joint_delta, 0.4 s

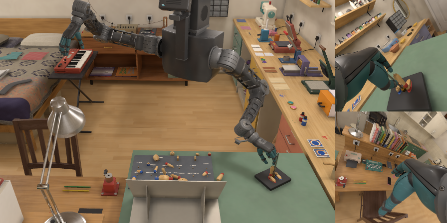R joints 107 79 -67 103 -93 95 -156, 479 -434 610, 0 0 -100, 100 0 0, 96, tips 15 -12 123, 21 106 124, 4 106 125, -13 107 122. L joints -47 24 22 124 -30 -78 86, 220 597 119, -1 42 -91, -18 -89 -41, 14, tips 15 -27 124, 15 -68 125, 7 -44 74, -10 -40 66. Torso joints 761. Base. Camera 1551 800 1186, -73 -45 -52, -52 85 0

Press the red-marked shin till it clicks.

R501499500499500501500500t500500500 L501500493497492498514499t500501500i500500500m500500500r500500500 B500500500
